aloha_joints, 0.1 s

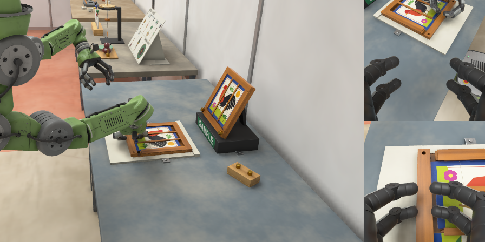R joints -16 -27 82 37 64 -83 48, 501 81 833, 19 68 -71, 96 -27 0, 13, tips 18 -15 130, 18 14 130, -18 17 131, -18 -17 131. L joints 40 2 87 9 105 -149 48, 494 337 945, 18 -68 -71, -97 -26 0, 70, tips 18 43 145, 18 -43 145, -18 -43 145, -18 42 146. Torso joints 669. Base. Camera -26 -1060 1510, 50 75 -44, 85 -53 7
[0.700, 0.028, 1.522, 0.154, 1.836, -2.605, 0.843, 0.55, 0.018, 0.043, 0.145, 0.018, -0.043, 0.145, -0.018, -0.043, 0.145, -0.018, 0.042, 0.146, -0.276, -0.470, 1.423, 0.651, 1.118, -1.448, 0.844, 0.11, 0.018, -0.015, 0.130, 0.018, 0.014, 0.130, -0.018, 0.017, 0.131, -0.018, -0.017, 0.131, 0.669, 0.000, 0.000, 0.000]

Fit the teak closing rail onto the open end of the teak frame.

[0.700, 0.030, 1.520, 0.153, 1.836, -2.605, 0.843, 0.55, 0.018, 0.043, 0.146, 0.018, -0.043, 0.145, -0.018, -0.043, 0.145, -0.018, 0.042, 0.146, -0.264, -0.429, 1.401, 0.627, 1.122, -1.451, 0.831, 0.11, 0.018, -0.015, 0.130, 0.018, 0.015, 0.130, -0.018, 0.002, 0.123, -0.018, 0.000, 0.122, 0.669, 0.000, 0.000, 0.000]
